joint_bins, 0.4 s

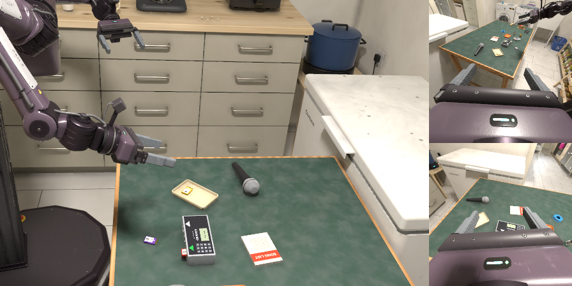R joints 35 135 -101 125 41 12 -100, 332 -529 256, 92 0 -39, 7 -99 15, 100. L joints -12 65 6 141 -45 18 -121, 349 67 288, 19 -92 -33, -98 -21 1, 110. Torso joints 698. Camera 90 -1464 897, 31 79 -53, 94 -32 8

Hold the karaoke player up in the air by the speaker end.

116 142 168 149 76 81 181 232 128 128 128 128 128 128 128 255 128
